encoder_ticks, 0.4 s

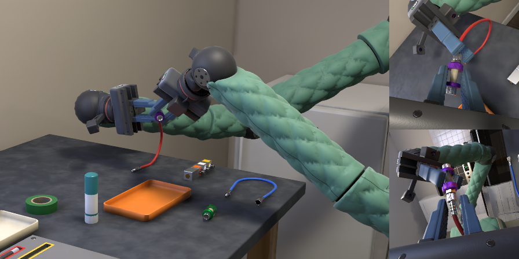R joints 57 5 -30 53 -50 106 22, 891 42 1011, -63 77 13, -17 3 -99, 20. L joints 50 28 -32 98 -107 74 -67, 896 86 1015, 36 -71 -61, -81 9 -58, 20. Torso joints 628. Camera 1172 1430 1352, -25 -93 -26, -97 25 4
2698,2109,1708,2648,1479,3259,2302,20,2616,2370,1683,3163,825,2895,1282,20,628

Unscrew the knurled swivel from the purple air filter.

2701,2110,1706,2649,1471,3261,2288,0,2616,2369,1683,3162,825,2893,1282,0,628
